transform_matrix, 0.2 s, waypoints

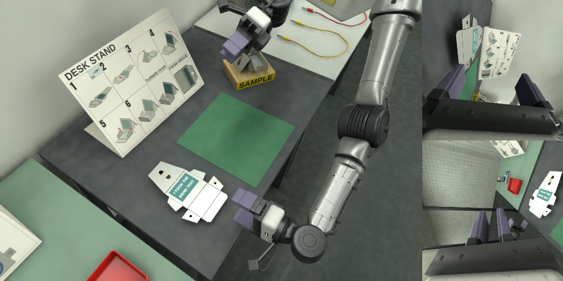R 500 150 356, 95 25 -21, -10 -41 -91, 19. L 630 392 107, 38 -92 -12, 5 -11 99, 94. Camera 842 590 779, -32 -49 -81, -83 55 0
right matrix: 0.312 -0.098 0.945 0.500 -0.880 -0.406 0.248 0.150 0.359 -0.909 -0.213 0.356; gripper: 0.019
left matrix: 0.924 0.046 0.380 0.630 0.383 -0.109 -0.917 0.392 -0.001 0.993 -0.119 0.107; gripper: 0.094

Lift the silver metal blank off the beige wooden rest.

right matrix: 0.311 -0.098 0.945 0.500 -0.880 -0.406 0.247 0.150 0.359 -0.909 -0.213 0.349
left matrix: 0.924 0.046 0.380 0.630 0.382 -0.109 -0.918 0.392 -0.001 0.993 -0.119 0.101
